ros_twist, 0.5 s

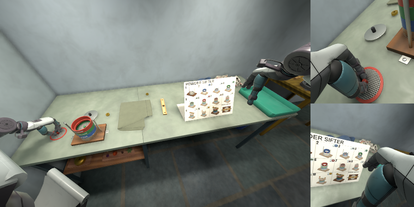R 751 -225 340, 0 0 -100, 100 0 0, 119, tips 21 -14 152, 30 130 154, 6 130 155. L 231 819 24, 1 0 -100, -98 -20 -1, 4, tips 21 -43 153, 30 -70 155, 6 -66 153. Base. Head 25 45. Camera 177 34 671, 65 30 -70, 42 -91 0

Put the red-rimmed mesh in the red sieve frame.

right_twist: {linear: {x: 0.000, y: 0.000, z: 0.000}, angular: {x: 0.00, y: 0.00, z: 0.00}}
right_gripper: {position: 0.119}
right_thumb: {thumb_x: 0.000, thumb_y: 0.000, thumb_z: 0.000}
right_index: {index_x: 0.000, index_y: 0.000, index_z: 0.000}
right_middle: {middle_x: 0.000, middle_y: 0.000, middle_z: 0.000}
left_twist: {linear: {x: 0.001, y: -0.003, z: 0.051}, angular: {x: 0.00, y: 0.00, z: -0.03}}
left_gripper: {position: 0.000}
left_thumb: {thumb_x: 0.000, thumb_y: 0.000, thumb_z: 0.000}
left_index: {index_x: 0.000, index_y: 0.000, index_z: 0.000}
left_middle: {middle_x: 0.000, middle_y: 0.000, middle_z: 0.000}
cmd_vel: {linear: {x: 0.000, y: 0.000}, angular: {z: 0.000}}
head: {pan: 0.00, tilt: 0.00}
